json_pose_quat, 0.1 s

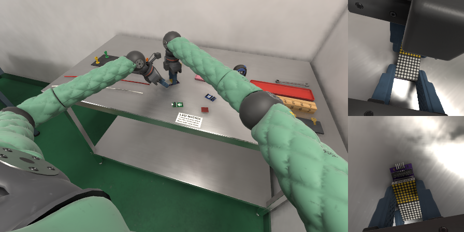R 815 416 20, 0 0 -100, -61 -79 0, 31. L 778 444 16, 51 -39 -77, -61 -79 0, 31. Camera 134 47 566, 60 32 -73, 47 -88 0
{"right": {"position": [0.815, 0.416, 0.020], "rotation": [0.000, -0.947, 0.321, 0.000], "gripper": 0.031}, "left": {"position": [0.778, 0.444, 0.016], "rotation": [0.111, 0.889, -0.303, 0.324], "gripper": 0.031}}

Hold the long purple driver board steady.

{"right": {"position": [0.814, 0.416, 0.022], "rotation": [0.001, -0.947, 0.321, 0.001], "gripper": 0.000}, "left": {"position": [0.779, 0.444, 0.014], "rotation": [0.109, 0.890, -0.302, 0.324], "gripper": 0.000}}
